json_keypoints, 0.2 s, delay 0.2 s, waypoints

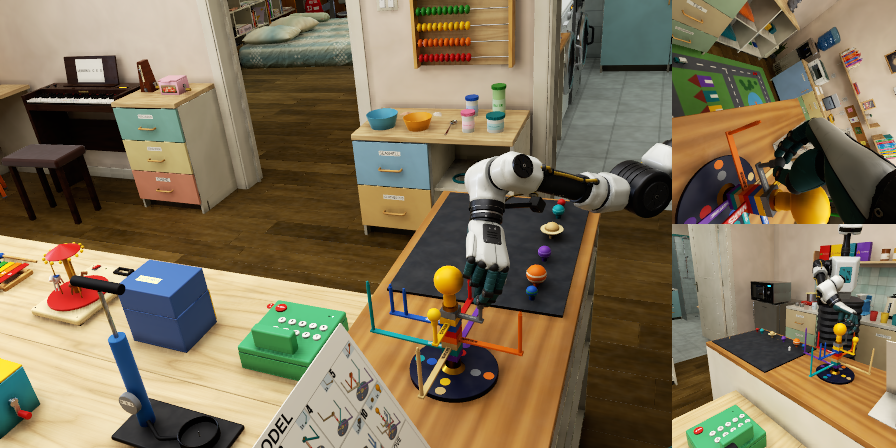R 663 -91 201, 34 1 -94, 18 98 7, 9, tips 14 33 124, 23 57 125, 6 57 125, -10 43 56, -22 41 51. Base. Camera 1084 793 894, -17 -87 -46, -96 25 -13
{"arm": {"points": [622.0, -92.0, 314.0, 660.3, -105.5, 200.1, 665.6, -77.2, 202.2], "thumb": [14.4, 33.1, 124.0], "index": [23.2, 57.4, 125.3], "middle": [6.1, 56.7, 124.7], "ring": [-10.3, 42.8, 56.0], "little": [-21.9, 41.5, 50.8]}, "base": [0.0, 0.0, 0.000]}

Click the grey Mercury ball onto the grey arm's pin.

{"arm": {"points": [619.9, -91.4, 297.2, 658.8, -100.9, 183.6, 662.5, -81.3, 185.0], "thumb": [19.3, 56.2, 116.0], "index": [20.7, 42.2, 119.3], "middle": [6.1, 48.7, 121.7], "ring": [-9.7, 41.6, 56.0], "little": [-21.2, 40.7, 51.6]}, "base": [0.1, -0.1, 0.000]}
